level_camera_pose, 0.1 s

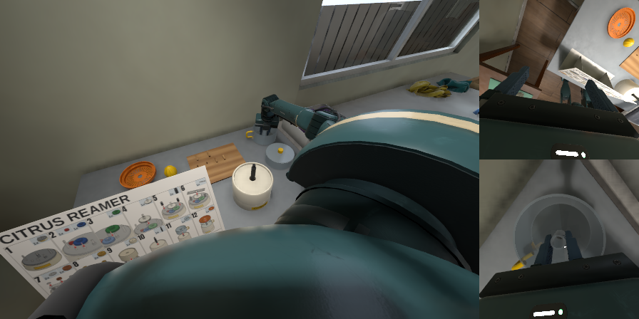R 135 548 689, 1 97 26, 99 2 -13, 25. L -552 130 65, 0 100 0, 74 0 67, 110. Base. Head -42 48. Camera 1382, 0 74 67, 100 0 0
R534637422501597526599502487025 L362533266500600500574500567110 B500500500 E500500

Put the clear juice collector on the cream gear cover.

R534637422501597526599502487000
